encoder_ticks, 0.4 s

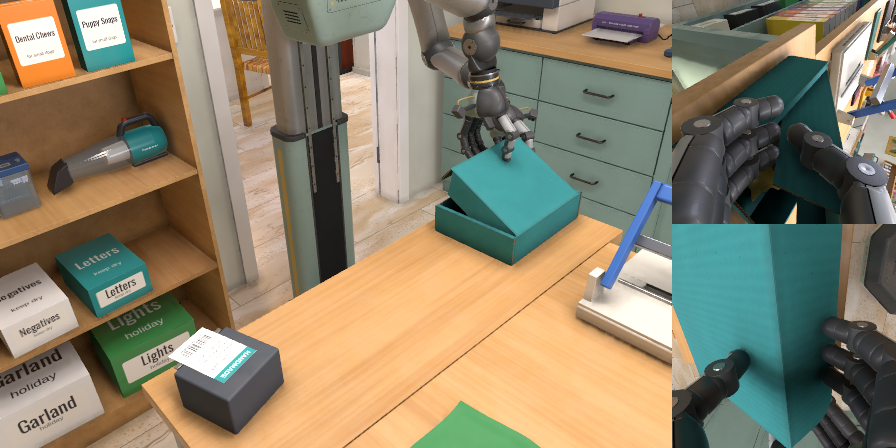R joints 102 4 -117 96 -63 -3 0, 519 21 145, 20 0 -98, -98 -2 -20, 57, tips 0 -36 144, 23 38 147, 0 38 147, -23 38 146. L joints -10 26 -22 120 -6 -45 -154, 536 133 92, 78 -27 -57, 54 -18 82, 4, tips 0 12 145, 23 -10 146, 0 -10 146, -23 -9 146. Torso joints 881. Base. Camera 1220 -960 706, -67 52 -52, 64 76 -7
3205,2094,716,3141,1333,2019,2048,57,0,-36,144,23,38,147,0,38,147,-23,38,146,1937,2344,1796,3411,1983,1533,290,4,0,12,145,23,-10,146,0,-10,146,-23,-9,146,881,0,0,2048

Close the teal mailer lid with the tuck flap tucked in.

3207,2079,690,3182,1345,1921,2103,51,0,-33,144,23,36,147,0,36,147,-23,35,146,1935,2343,1792,3405,1993,1541,280,4,0,12,144,23,-10,146,0,-10,146,-23,-13,147,882,0,0,2048
